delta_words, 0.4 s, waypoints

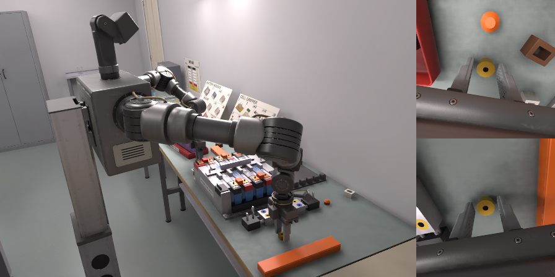R 198 716 917, 0 100 0, 36 0 -93, 38. L -99 717 1564, -1 100 0, 37 0 -93, 38. Base. Camera 726, -3 36 93, 100 8 0

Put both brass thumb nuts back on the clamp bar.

R right 0 tipaway 0 close 25 L right 1 away 1 tipaway 0 close 26 B500500500
